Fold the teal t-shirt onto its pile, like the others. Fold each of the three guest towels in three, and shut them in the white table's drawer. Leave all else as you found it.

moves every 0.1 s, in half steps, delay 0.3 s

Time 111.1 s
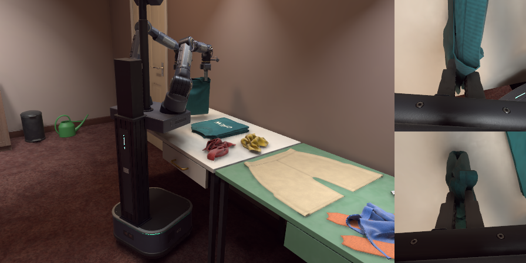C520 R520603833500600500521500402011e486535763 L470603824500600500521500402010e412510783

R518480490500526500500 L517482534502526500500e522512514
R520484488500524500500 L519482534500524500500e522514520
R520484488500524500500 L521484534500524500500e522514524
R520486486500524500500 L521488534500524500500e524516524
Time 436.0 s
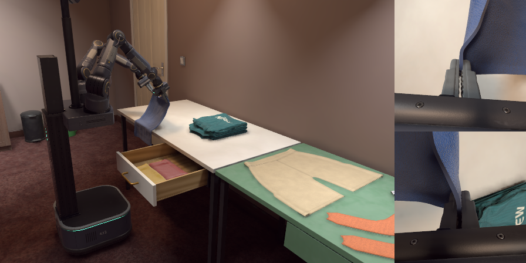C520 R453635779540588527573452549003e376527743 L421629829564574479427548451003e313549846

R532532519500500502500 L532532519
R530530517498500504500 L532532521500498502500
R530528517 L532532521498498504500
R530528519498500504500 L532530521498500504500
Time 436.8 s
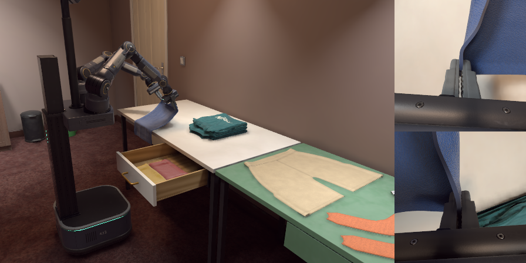C520 R468651789536590524575456550003e390547755 L437646840561576477426544450003e329571850

R528522515498500504500 L530522519498498504500
R526520518 L528522519498500504500
R526518516498500502500 L528520517498500502500
R524516516498500504500 L526518518498500502500
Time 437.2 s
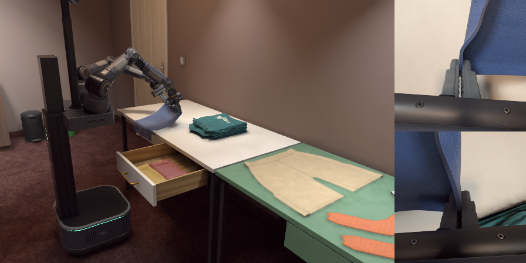C520 R474656793533592523576460552003e394557758 L445652845558578476424540448003e337579849

R520514514498500502500 L524516516
R512508506 L514510510500498502500
R504500500500500500500 L504500500
R500496498
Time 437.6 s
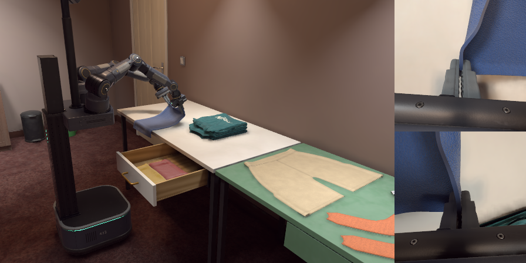C520 R480660797531593521577462552003e398566759 L451657849557578474423538448003e345587846

hold
hold
hold
hold
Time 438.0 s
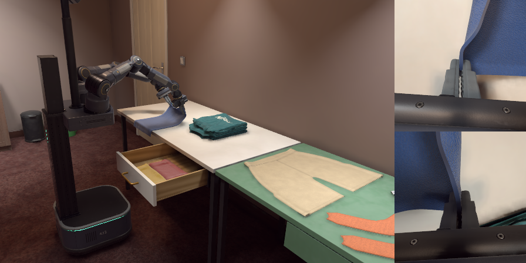C520 R480661797531593521577462552003e399566759 L451657849557579475424538448003e345587845

R498496498 L496498498
hold
hold
hold
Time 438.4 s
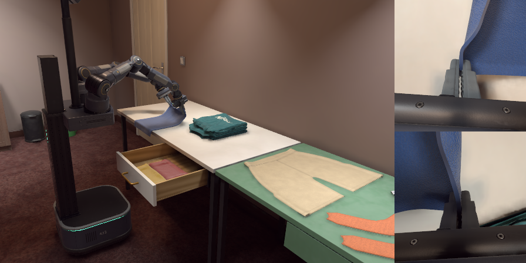C520 R480661797531593521577462552003e399566759 L451657849557579475424538448003e345587845

hold
hold
hold
hold
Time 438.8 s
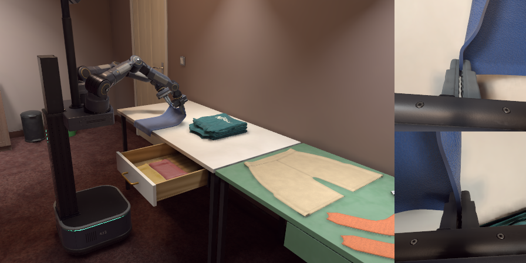C520 R480660797531593521577462552003e399566759 L451657849557579475424538448003e345587845

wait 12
R504500498 L504498498500502500500
R512500498 L510498500
R516500498 L514498500
R516498498 L516496500500500502500
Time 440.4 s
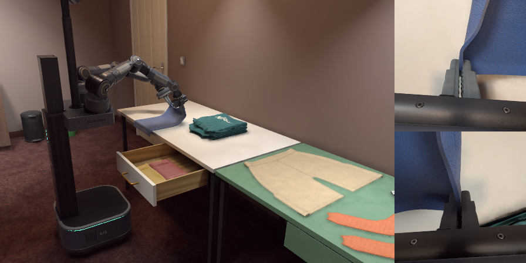C520 R480660797531593521577462552003e399566759 L451657849556579475424538448003e345587845

R516498498 L516496500
R516498498 L514498500
R516500498 L512498502500500500500
R514500498 L510498502
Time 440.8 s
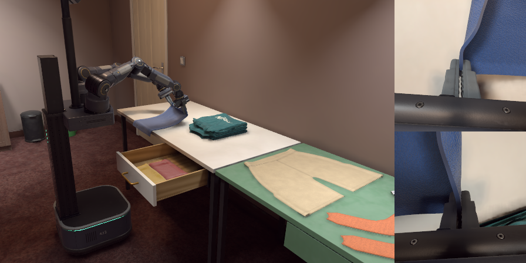C520 R484661798531593521577462552003e402569758 L455657850556579474423537448003e350589842

L506498500
L502498498500500500500
R498496498
hold
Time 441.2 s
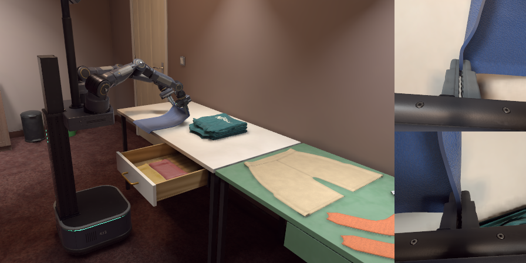C520 R487661798531593521577462552003e404571757 L458657850556579474423537448003e353591840

R500498498 L496498500
hold
hold
hold
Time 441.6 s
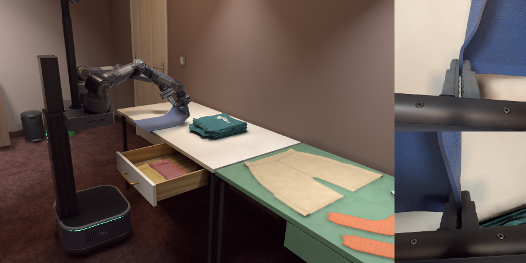C520 R487661798531593521577462552003e404571757 L458657850556579473423537448003e353591840

hold
R494498490 L490498490502500498500
R488500484502502498500 L480498480
R484500482 L472496475504500496500
R482502480502500496500 L470498473504500496500
R480504478502500496500 L468500473504500496500
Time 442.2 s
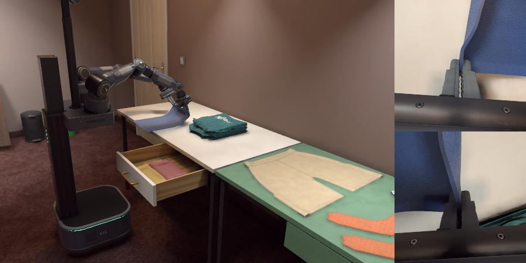C520 R487661797531592521577462552003e403570757 L457657849556578474423538448003e350589843

R478504476504500496500e496470492 L465500471504500496500
R476506476504500496500e502472490 L465500471504500496500
R476506474504500494500 L463502469504498494500
R476508476504500494500 L463506471504500494500
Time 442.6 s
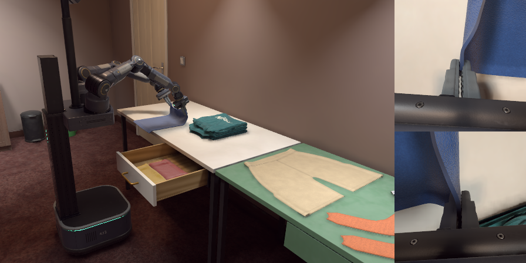C520 R483662793534591523576459551003e401564757 L450657844559577476425542449003e342583847

R472510477504500494500 L461512471504500494500
R472512475504500494500 L463516469504500494500
R472512475504500494500 L463518471504500494500
R470514475506500494500 L463520471504500494500
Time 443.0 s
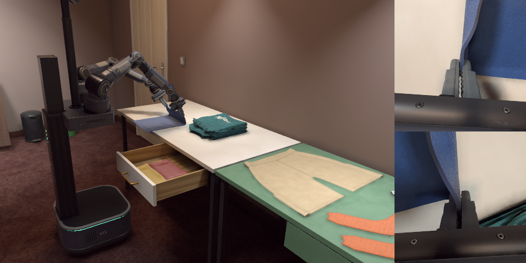C520 R478663789538589526574454550003e401558755 L443658838562575479427546450003e336579849

R472516475506500494500 L466518473506500494500
R474516474504500494500 L466520473506500494500
R476512476504500492500 L468522475506500494500
R478512480506500492500 L470522479504500494500
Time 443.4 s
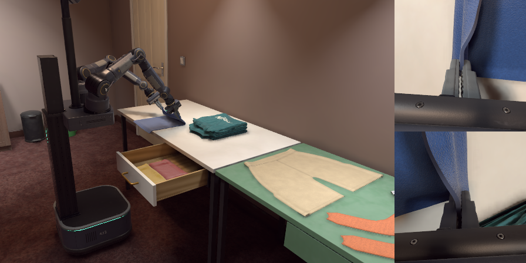C520 R471667784542586529571449548003e411550742 L434663832566572481430552451003e332574850

R480512482506500494500 L470522479504502494500
R480514484504500494500e528520474 L472522479506500494500
R480512484504500494500e522518480 L474522480506500494500
R482514484504500494500e520520482 L476520484504500496500
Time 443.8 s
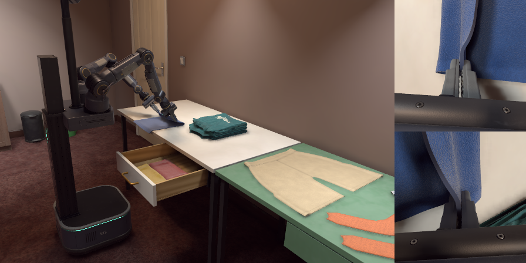C520 R465670779547583532569444546003e424552727 L427668827570570483432557453003e333572850

R486512486504500496500 L480518486502500496500
R492506492 L488510492502500498500
hold
hold
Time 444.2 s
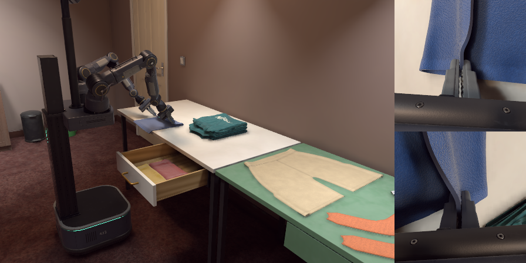C520 R461674776550580534566440545003e428556723 L422673823572567485434561455003e336571848

hold
L498498498
hold
R498498498500500498510 L498498500500500500510
R496496504500500498507 L496496506500500500507
R496494510500500500522 L494494512502500500522
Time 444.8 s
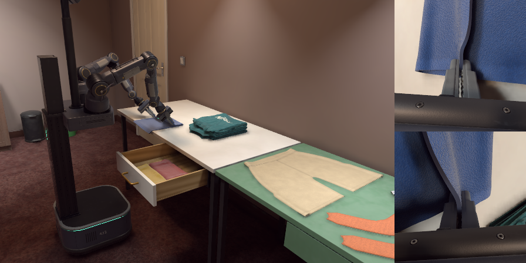C520 R461674776550580534566439544003e428556723 L421674822573567485435561456003e336571848

R500486508 L496486514
R500474504502500500518 L498480510500500498519
R490462494 L492476508
R480454486500500500503 L482476506500500500514
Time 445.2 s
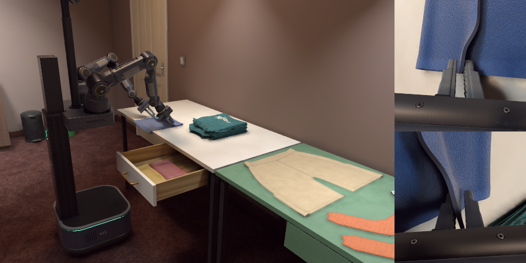C520 R461673777550579534566439544018e427555724 L421673825573567486434561456010e334571849

R470456481 L474476502
R466466475500500500504 L472480495502498500504
R464480473500500498500 L474486480506494504500
R463494471502500498504 L473488470512488508504
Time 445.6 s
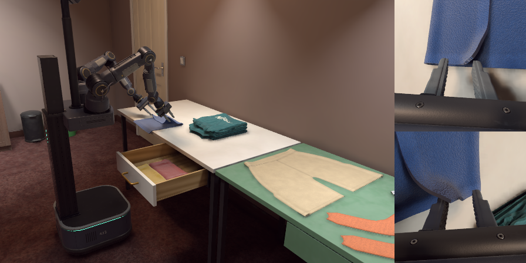C520 R457664775550579534566439544032e424547721 L417668826573567485435562456032e328567850

R461502469502500498500e508502490 L471490463516486508500
R459504467502500496504e506504494 L467492455518484508504
R453504467502500496500 L463494451518484508500
R453506465502500498504 L461496451518484510504
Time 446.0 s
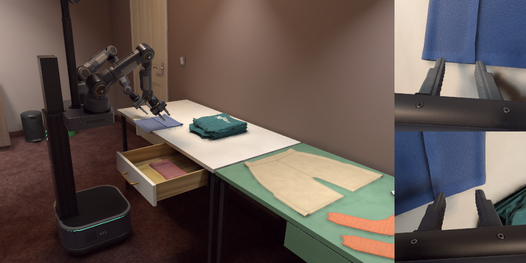C520 R450662770551578535565438544040e424544718 L412666822571570494435562456040e337557843

R455506467502500498500 L461498455516486510500
R455506469502500498500 L463502459514486508500
R455510471 L463506463514488506500
R457514471500500498504 L465508469512488506505
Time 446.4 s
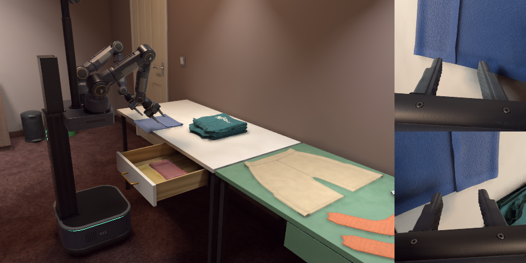C520 R439663762553576536563436543048e426546716 L403665811566574513437564457048e357546821

R460516473502500496500 L465510471510490506500
R460518473 L465514471510490504500
R462518473e508536520 L470516473510490504500
R466518475500500498504 L470516477510492504503
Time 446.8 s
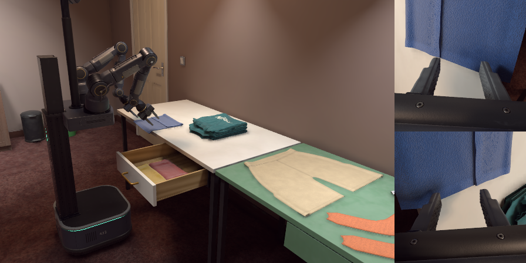C520 R431665757554576537562434543052e428550716 L397666804562575525438565457053e365547811

R468518479 L472514481510492504500
R472516481 L476514484508492504500
R484510488 L486508490
L494502496
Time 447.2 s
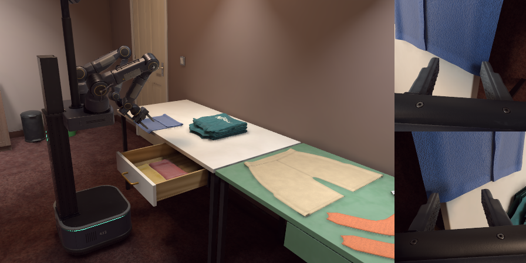C520 R422670751555574537561433542056e431561721 L389670799557574536439567458056e375554800

hold
R498498500
hold
hold
R496500500
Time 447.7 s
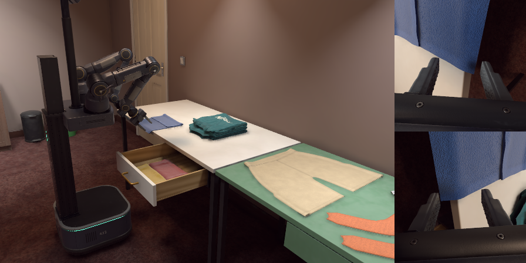C520 R420671749556574537561433542056e432564722 L387671797555574538439567458056e377556797

R496500502
hold
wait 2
R500502500500500500507 L500502500500500500506
R502506500 L500506502
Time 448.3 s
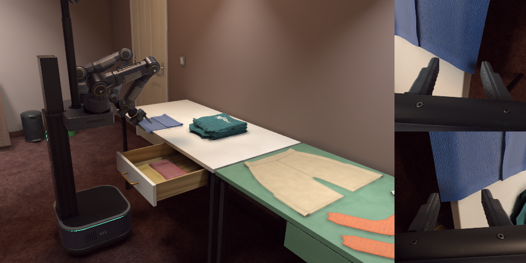C520 R420672750555574537561433542056e432564723 L387671797555574538439567458056e377556797

R502508502498500502500 L500508502502500498500
R502508502498500504516 L502508502502500498509
R502508502498500504500 L502508502502500498500
R504510502498500504500 L500508504
R502510502498500504500 L500506504500500498500
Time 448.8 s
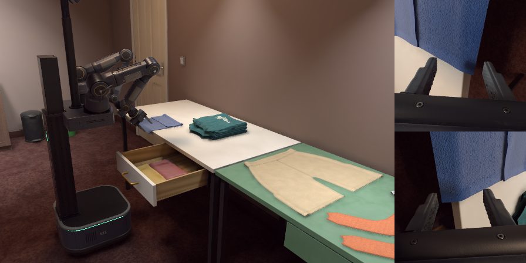C520 R421673750555575537562434543069e432564722 L388673798556573538439568459067e378558797

R502508502498500502504 L502506502500500498503
R502508502498500502500 L502506502
R502508502 L502506502
R502510502 L502506502e500512506
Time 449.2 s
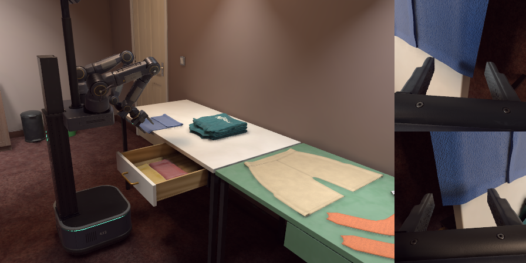C520 R421675751552577536564437543076e432564722 L388674799557573539440569459071e379561797

R504510502 L500506502e500512506
R504508502 L500506502e500508504
R502508502500500502503 L502506502e500510500
R502508502 L502506502e500510502
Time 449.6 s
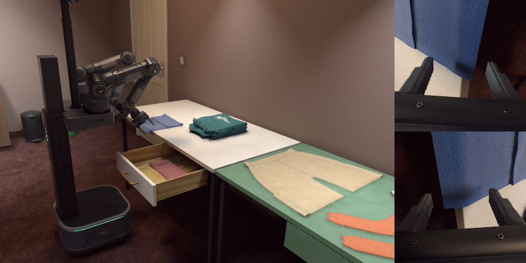C520 R422678751552578535564437544076e433566722 L389676799557572539440569459071e379563798

R502510502 L502506502
R502510504500500500504 L502506502500500498503
R504506504 L502504502
R506504504 L504504502
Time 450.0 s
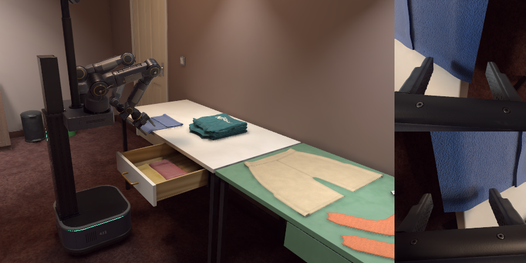C520 R423680752551578535565438544079e433568722 L390678800557572539440569459071e379564799

R506504504 L504504504
R506504506 L504504504
R506504506 L506502504
R506502506 L506500506
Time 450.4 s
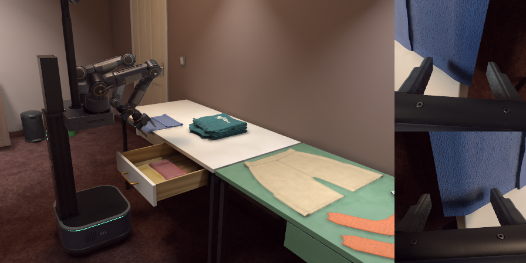C520 R425681753551579535565438544080e433568722 L391679800558572539441570459074e380565799

R508502506 L506500506
R508500506 L506500504
R508500506 L506500504
R508500506 L506500506
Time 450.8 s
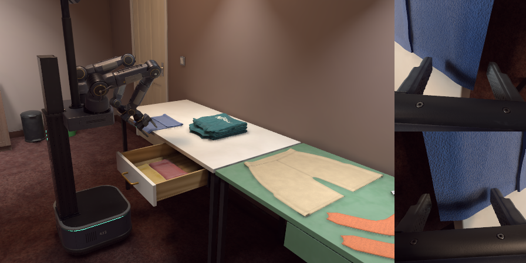C520 R427683754551579535565438544080e433569722 L393680802558572539441570459074e379565800

R506498506 L506500506
R504496504500500498496 L504498504500500500497
R500492502 L500494500
R498488498 L498490498
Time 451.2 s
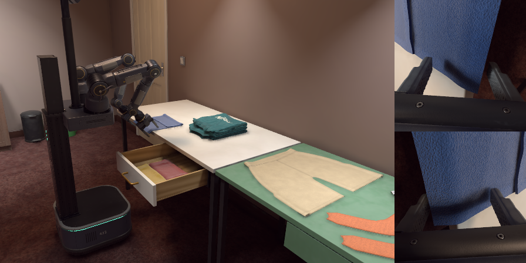C520 R428683755551579535565438544080e433568722 L394680802558572539441570459074e379565800

R498486498 L498490498
R498488498500500500496 L498492500
R498488500 L498492500
R498486500 L498490498
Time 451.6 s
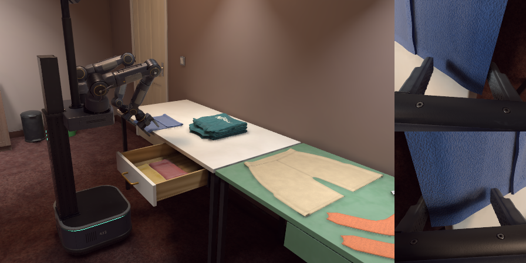C520 R429681756552578535565438544076e433566721 L395679803558572539441569459071e379563800

R496488498 L498490498502500500497
R496488498 L498490500
R498488498 L498490500500500500500
R498488500500500500495 L498492498500500500497
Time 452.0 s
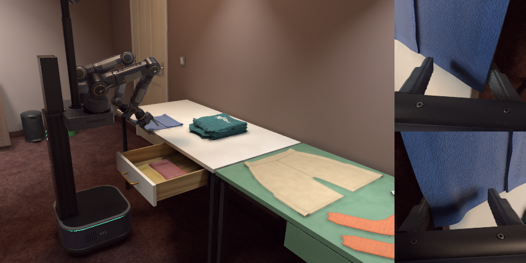C520 R429679756552578535565438544073e432564721 L395677803558572539441569459071e378561799

R498488500 L498490498
R496488498 L498490498
R496486498 L496490500
R496486498500500500493 L496490500500500500495
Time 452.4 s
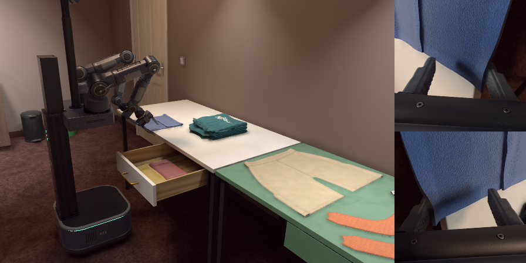C520 R429677756551578535565438544073e432562720 L395676803557572539440570460065e378560799

R496488498 L498490500e492492510
R496488498 L498490498e494490506
R498488498 L498488498
R498488498500500500483 L498488498500500500484
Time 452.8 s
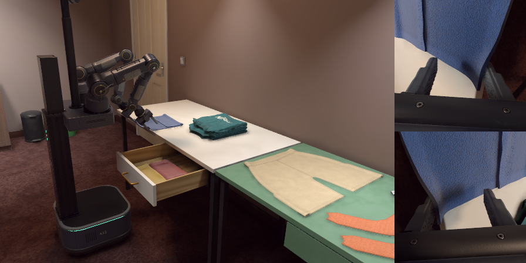C520 R428674755551578535565438544061e431559719 L394673803557572539440570460060e377557799

R496494498e494494504 L500496502
R496500500 L504502504
R498504500 L506506506
hold
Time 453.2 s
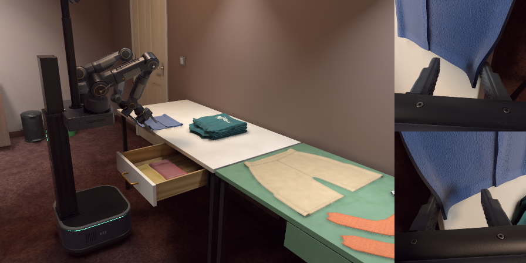C520 R428672755551578535565438544044e430556719 L394671802557572539440569460044e376555799

L500500500
R498500498
hold
hold
